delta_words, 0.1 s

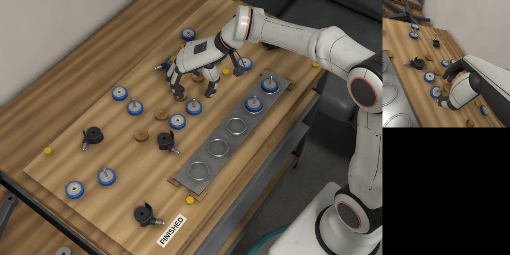R 4 1090 901, 0 100 0, -99 0 10, 60, tips 21 26 177, 34 107 178, 9 107 178, -14 57 94, -30 55 85. Base. Camera 1190, 0 82 58, 100 1 0

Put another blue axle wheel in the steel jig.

R down 6 ccw 2 open 1t500499500m500500500r500500500l500501500
